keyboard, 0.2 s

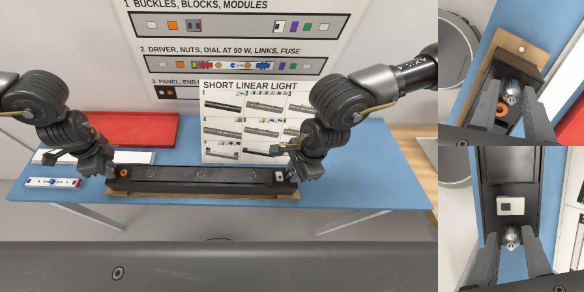R 222 537 243, 0 100 0, -19 0 98, 26. L -333 538 256, 0 100 0, -22 0 98, 26. Base. Head 0 57. Camera 1499, 0 84 54, 100 0 0

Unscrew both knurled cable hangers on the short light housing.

R> e22 L> e23
